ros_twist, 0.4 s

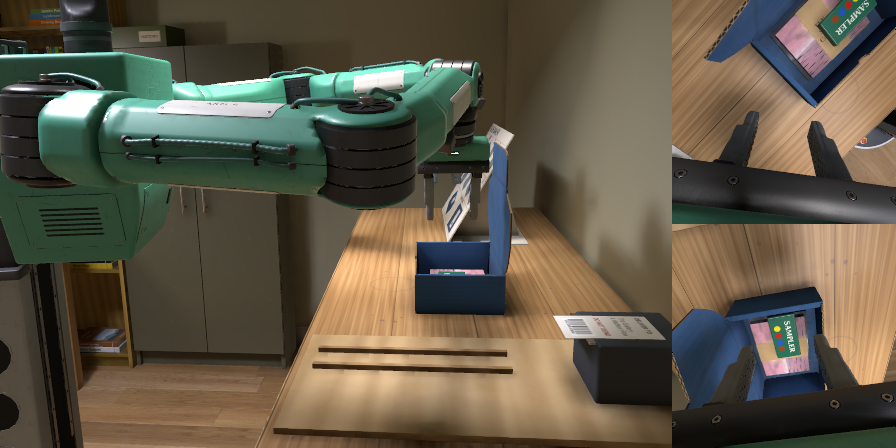R 623 -33 182, 3 17 -98, -98 18 0, 59. L 675 247 195, -2 -23 -97, -90 -41 11, 50. Base. Camera 382 -1048 392, 5 98 -21, 100 -6 -3

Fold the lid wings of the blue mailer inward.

right_twist: {linear: {x: 0.036, y: -0.101, z: 0.089}, angular: {x: 0.18, y: -0.05, z: 0.00}}
right_gripper: {position: 0.059}
left_twist: {linear: {x: 0.031, y: 0.000, z: 0.040}, angular: {x: -0.12, y: -0.22, z: -0.96}}
left_gripper: {position: 0.057}
cmd_vel: {linear: {x: 0.000, y: 0.000}, angular: {z: 0.000}}
